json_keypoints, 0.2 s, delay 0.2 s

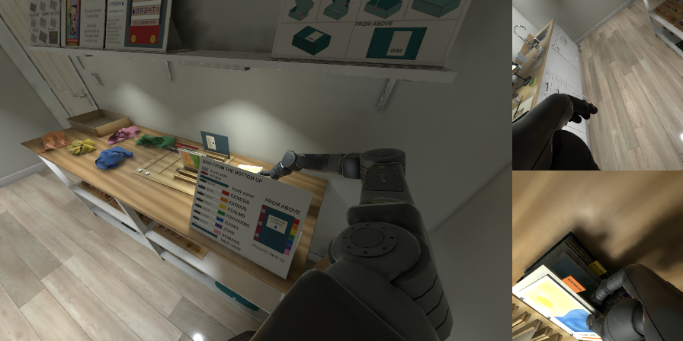R 513 -473 80, 83 52 -18, -17 -8 -98, 0, tips 15 39 124, 23 55 125, 7 54 125, -10 43 56, -22 42 51. L 276 381 344, 0 0 -100, -87 -50 0, 96, tips 15 12 123, 21 -106 124, 4 -106 125, -13 -107 122, -28 -104 102. Base. Head -43 39. Camera 54 -60 622, 57 -53 -62, -68 -73 0
{"right": {"points": [412.6, -536.1, 101.7, 514.2, -472.7, 89.9, 510.9, -474.2, 69.9], "thumb": [14.9, 39.2, 123.7], "index": [23.3, 54.6, 124.7], "middle": [6.6, 54.4, 125.4], "ring": [-9.9, 43.4, 55.7], "little": [-21.9, 41.9, 50.8]}, "left": {"points": [276.0, 380.5, 463.7, 225.9, 351.6, 343.5, 326.3, 409.7, 343.8], "thumb": [15.1, 12.0, 123.1], "index": [21.1, -105.7, 124.2], "middle": [4.0, -106.2, 125.3], "ring": [-12.5, -106.9, 121.5], "little": [-28.1, -104.4, 102.2]}, "base": [0.0, 0.0, 0.000], "head": [-0.753, 0.673]}

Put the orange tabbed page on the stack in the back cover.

{"right": {"points": [412.7, -536.0, 96.6, 514.4, -472.6, 84.7, 511.2, -474.2, 65.0], "thumb": [15.0, 56.2, 116.8], "index": [20.9, 44.9, 121.1], "middle": [5.7, 45.4, 121.3], "ring": [-10.0, 42.8, 55.9], "little": [-21.4, 41.5, 51.2]}, "left": {"points": [275.5, 380.5, 463.7, 225.6, 351.7, 343.5, 326.0, 409.8, 343.9]}, "base": [-0.1, 0.0, 0.000], "head": [-0.751, 0.672]}
